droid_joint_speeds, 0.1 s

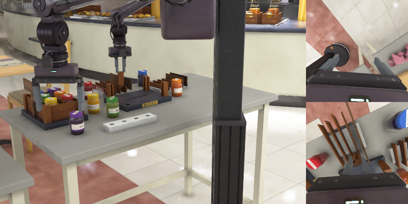R joints 81 80 -110 75 -61 7 -28, 392 -569 127, 1 2 -100, -91 -42 -2, 25. L joints 121 80 -131 107 -79 2 -156, 401 422 244, 0 0 -100, 100 -2 0, 110. Torso joints 901. Base. Camera 45 1484 586, 8 -95 -29, -100 -8 -2

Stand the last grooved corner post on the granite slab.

[-0.18, -0.57, -0.19, -1.25, 0.10, 0.61, -1.33, 0.84, 0.00, 0.00, 0.00, 0.00, 0.00, 0.00, 0.00, 0.00, 0.000, 0.000, 0.000, 0.00]
